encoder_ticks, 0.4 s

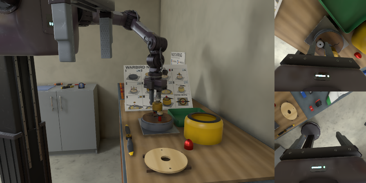R joints -22 134 26 119 -65 33 145, 420 -292 370, 0 0 -100, 0 -100 0, 110. L joints 93 65 -122 109 -62 -8 -166, 401 317 116, 0 0 -100, 88 -47 0, 30. Torso joints 899. Base. Camera 592 -578 374, -29 93 -21, 95 30 -1
1802,3578,2338,3402,1312,2425,3700,110,3112,2784,657,3283,1348,1961,154,30,899,0,0,2048

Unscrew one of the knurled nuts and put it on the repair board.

1801,3578,2338,3401,1312,2425,3700,110,3112,2784,657,3281,1346,1963,146,10,899,0,0,2048
